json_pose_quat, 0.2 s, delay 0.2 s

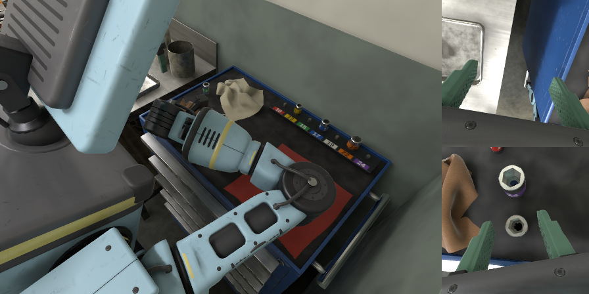R 404 -1 211, 54 14 -83, 25 -97 0, 52. L 507 361 243, 5 0 -100, -4 -100 0, 88. Base. Camera 117 -381 761, 44 45 -78, 73 -69 1
{"right": {"position": [0.404, -0.001, 0.211], "rotation": [0.036, -0.950, -0.120, -0.287], "gripper": 0.052}, "left": {"position": [0.507, 0.361, 0.243], "rotation": [0.001, 0.999, -0.019, 0.027], "gripper": 0.088}, "base": [0.000, 0.000, 0.000]}

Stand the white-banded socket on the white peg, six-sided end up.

{"right": {"position": [0.412, 0.002, 0.175]}}
